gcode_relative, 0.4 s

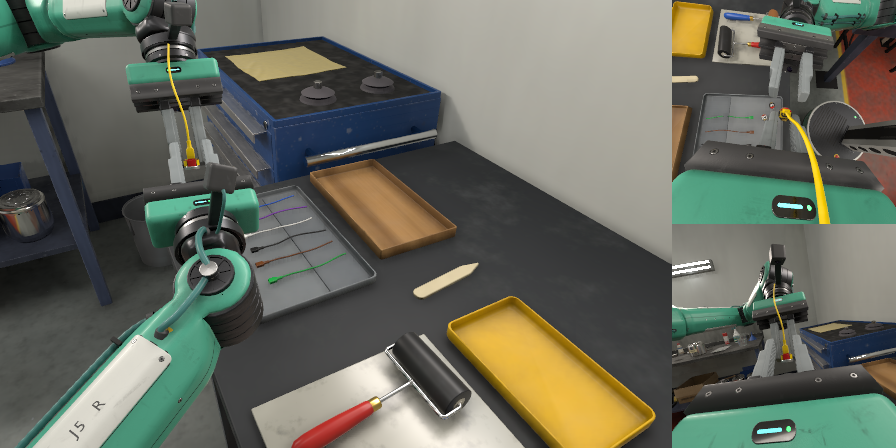R 482 323 242, -40 88 26, 91 42 -2, 26. L 463 360 219, 27 -58 -77, -91 -43 0, 18. Camera 695 -151 483, -6 82 -57, 100 9 2

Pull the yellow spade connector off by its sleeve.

T1 G91 G1 X-7.0 Y11.7 Z-6.9 A-0.5 B1.3 C-0.7 S25.8
T2 G91 G1 X0.0 Y0.0 Z0.0 A0.0 B0.0 C0.0 S0.5
